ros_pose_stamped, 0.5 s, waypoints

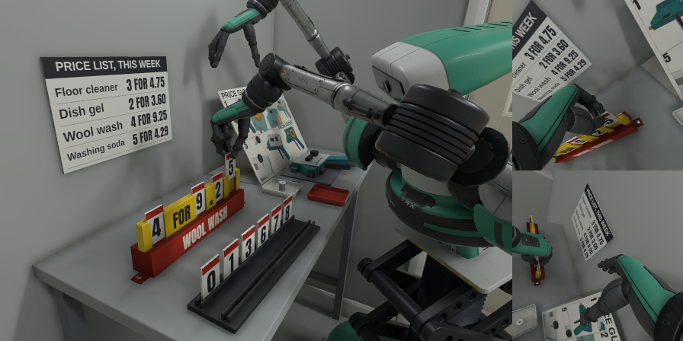R 474 -362 1147, 0 0 -100, 100 0 0, 96, tips 15 -12 123, 21 106 124, 4 106 125, -13 107 122, -28 104 102. L 530 -201 953, 6 -4 -100, -74 67 -7, 0, tips 15 -39 124, 24 -53 125, 6 -54 125, -10 -43 56, -22 -42 51. Base. Camera 695 504 1178, -29 -89 -35, -95 30 2
right_pose: {position: {x: 0.4738, y: -0.3618, z: 1.1468}, orientation: {x: -0.707, y: -0.707, z: 0.000, w: 0.000}}
right_gripper: {position: 0.0960}
right_thumb: {thumb_x: 0.0149, thumb_y: -0.0120, thumb_z: 0.1231}
right_index: {index_x: 0.0211, index_y: 0.1056, index_z: 0.1242}
right_middle: {middle_x: 0.0039, middle_y: 0.1063, middle_z: 0.1253}
right_ring: {ring_x: -0.0126, ring_y: 0.1067, ring_z: 0.1216}
right_little: {little_x: -0.0281, little_y: 0.1044, little_z: 0.1022}
left_pose: {position: {x: 0.5304, y: -0.2009, z: 0.9525}, orientation: {x: -0.404, y: 0.914, z: -0.032, w: 0.018}}
left_gripper: {position: 0.0000}
left_thumb: {thumb_x: 0.0149, thumb_y: -0.0391, thumb_z: 0.1242}
left_index: {index_x: 0.0238, index_y: -0.0529, index_z: 0.1255}
left_middle: {middle_x: 0.0059, middle_y: -0.0537, middle_z: 0.1250}
left_ring: {ring_x: -0.0098, ring_y: -0.0429, ring_z: 0.0560}
left_little: {little_x: -0.0218, little_y: -0.0420, little_z: 0.0509}
base: {forward: 0.0000, left: 0.0000, turn_left: 0.000}

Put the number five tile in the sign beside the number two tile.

right_pose: {position: {x: 0.4743, y: -0.3617, z: 1.1465}, orientation: {x: -0.707, y: -0.707, z: 0.000, w: 0.000}}
left_pose: {position: {x: 0.5306, y: -0.2008, z: 0.9167}, orientation: {x: -0.408, y: 0.912, z: -0.031, w: 0.018}}
left_thumb: {thumb_x: 0.0154, thumb_y: -0.0456, thumb_z: 0.1222}
left_index: {index_x: 0.0233, index_y: -0.0489, index_z: 0.1239}
left_middle: {middle_x: 0.0059, middle_y: -0.0503, middle_z: 0.1236}
left_ring: {ring_x: -0.0100, ring_y: -0.0428, ring_z: 0.0559}
left_little: {little_x: -0.0212, little_y: -0.0412, little_z: 0.0515}
base: {forward: 0.0001, left: 0.0000, turn_left: 0.000}
